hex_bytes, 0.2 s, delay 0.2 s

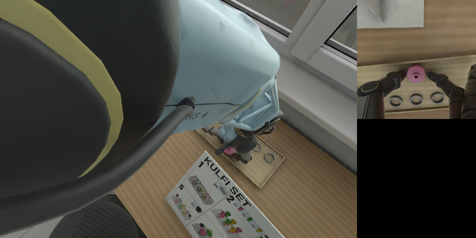R 181 657 201, 0 100 0, -57 0 82, 48, tips 0 -36 176, 30 120 161, 0 35 178, -30 124 157. Base. Camera 689, -2 90 44, 100 2 0

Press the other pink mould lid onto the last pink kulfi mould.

80280080C800800800D108008277F68008008008007EE802800800800800800800
